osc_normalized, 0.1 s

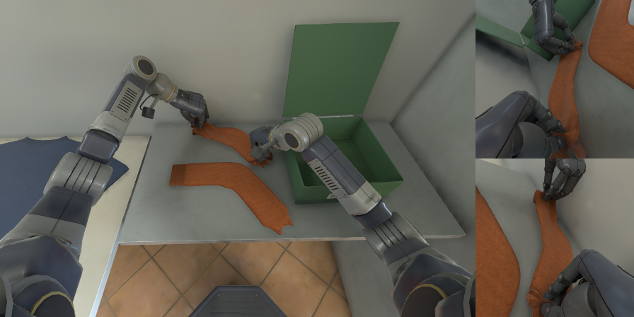R 538 -63 20, 5 3 -100, 85 53 6, 0, tips 16 28 123, 20 43 123, 6 43 123, -13 47 122, -28 49 109. L 645 135 56, 20 -5 -98, 3 100 -4, 0, tips 15 -40 125, 22 -53 126, 2 -49 126, -12 -47 122, -28 -49 110. Base. Head 0 52. Camera 110 0 544, 62 0 -79, 0 -100 0

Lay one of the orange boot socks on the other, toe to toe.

[-0.012, 0.000, 0.046, 0.000, 0.000, 0.000, 1.00, 0.000, 0.000, 0.000, 0.000, 0.000, 0.000, 0.000, 0.000, 0.000, 0.000, 0.000, 0.000, 0.000, 0.000, 0.000, 0.000, 0.000, 0.000, 0.000, 0.000, 0.000, 1.00, 0.000, 0.000, 0.000, 0.000, 0.000, 0.000, 0.000, 0.000, 0.000, 0.000, 0.000, 0.000, 0.000, 0.000, 0.000, 0.000, 0.000, 0.000, 0.000, 0.000]
